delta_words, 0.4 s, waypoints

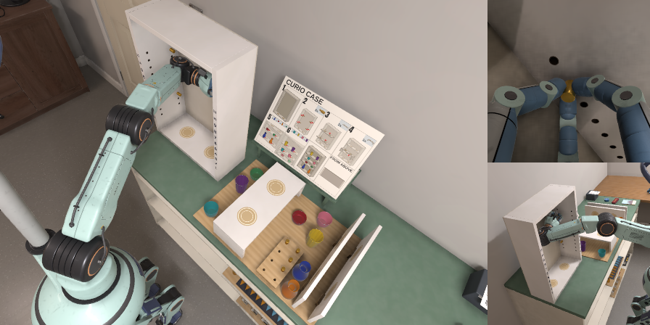R 24 684 766, 87 0 -50, -25 87 -43, 7, tips 0 -12 146, 11 6 146, -10 5 146. Base. Camera 1071, 5 82 57, 100 -7 0

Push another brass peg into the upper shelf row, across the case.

R right 3 near 3 open 12t500493500i506504500m494504500 B500500500
